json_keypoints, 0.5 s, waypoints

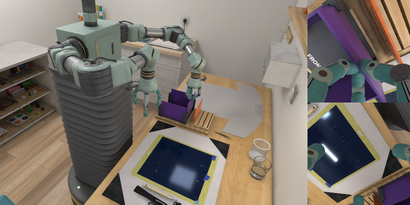R 395 -118 1079, 0 0 -100, -38 92 0, 99, tips 0 -58 147, 50 28 147, -50 29 147. L 506 317 915, 0 0 -100, 100 -3 0, 0, tips 0 10 146, 4 -4 145, -5 -4 144. Base. Camera 725 -817 1616, -32 77 -56, 91 42 5
{"right": {"points": [394.5, -117.8, 1198.8, 417.5, -172.7, 1078.8, 371.8, -62.8, 1078.8], "thumb": [0.0, -57.9, 147.0], "index": [49.8, 28.5, 147.0], "middle": [-49.8, 28.5, 147.0]}, "left": {"points": [505.8, 317.2, 1034.9, 515.6, 316.9, 914.8, 495.6, 317.4, 914.9], "thumb": [0.0, 9.5, 145.6], "index": [4.1, -4.0, 145.4], "middle": [-5.5, -4.1, 144.5]}, "base": [0.0, 0.0, 0.000]}

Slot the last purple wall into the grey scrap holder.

{"right": {"points": [394.2, -117.8, 1198.9, 417.3, -172.9, 1078.8, 371.4, -62.5, 1078.9], "thumb": [0.0, -58.4, 147.3], "index": [50.2, 28.6, 146.9], "middle": [-50.2, 28.6, 146.9]}, "left": {"points": [505.4, 317.2, 1007.7, 517.2, 316.8, 887.7, 493.6, 317.4, 887.7], "thumb": [0.0, 13.1, 145.8], "index": [6.5, -5.5, 145.4], "middle": [-8.1, -5.5, 144.5]}}
